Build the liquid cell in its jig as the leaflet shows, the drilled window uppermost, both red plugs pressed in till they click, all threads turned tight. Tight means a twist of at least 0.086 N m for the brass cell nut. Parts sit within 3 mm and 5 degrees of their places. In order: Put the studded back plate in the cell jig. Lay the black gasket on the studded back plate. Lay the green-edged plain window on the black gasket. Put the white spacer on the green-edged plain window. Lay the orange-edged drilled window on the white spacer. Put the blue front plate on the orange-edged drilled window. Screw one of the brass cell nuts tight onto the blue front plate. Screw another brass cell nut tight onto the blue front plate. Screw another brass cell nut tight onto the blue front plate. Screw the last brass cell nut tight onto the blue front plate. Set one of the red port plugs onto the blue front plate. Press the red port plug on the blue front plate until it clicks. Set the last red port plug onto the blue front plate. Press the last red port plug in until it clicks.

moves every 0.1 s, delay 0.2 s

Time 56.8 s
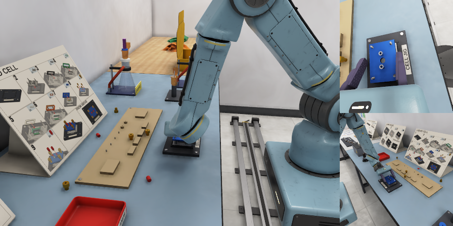C523 R519606454513557581599499485064e539498407

R501492500
R497487502497500500500
R488484504490498499500
R479486507482495497500
R472490510476493496500
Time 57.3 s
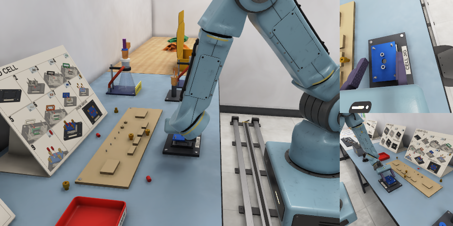C523 R519604454513558581599499485063e542495409

R468495511474492497461
R467498511473492498500
R467501510473491499500
R467504510473490501500
R468506509473490501500
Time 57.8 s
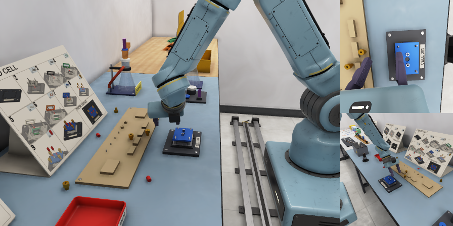C523 R504598459509586550599489500049e548487430

R467510509473490502500
R471513508477491503500
R483515505486494502500
R494514501494498501500
R498510499
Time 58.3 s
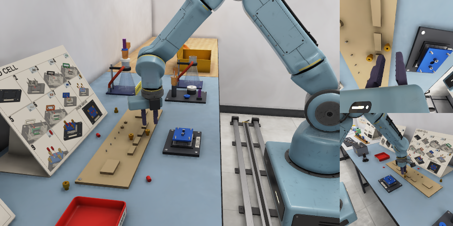C523 R487602464502600505598497522024e546494458

R500505500499500500500
R500502500
hold
hold
hold
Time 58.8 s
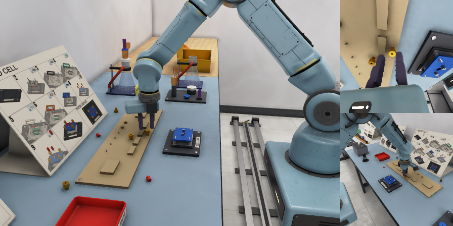C523 R485606464501600499597499524024e544497462

R501505500
R500510500
R499510500
R499505499
R500502499
hold
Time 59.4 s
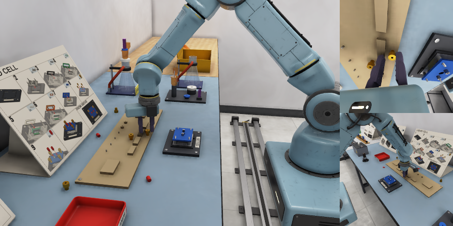C523 R485609464501600499597499524024e542499463

hold
R500500500500500500485
hold
hold
hold
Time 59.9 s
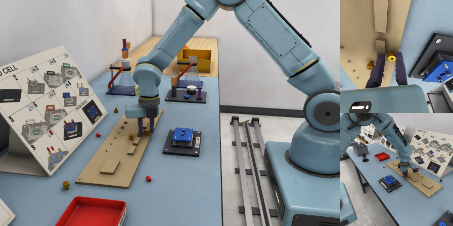C523 R485610464501600499597499524024e542499463

hold
hold
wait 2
R503491500500501500500
R510481499500502500500
R525474498500505500500
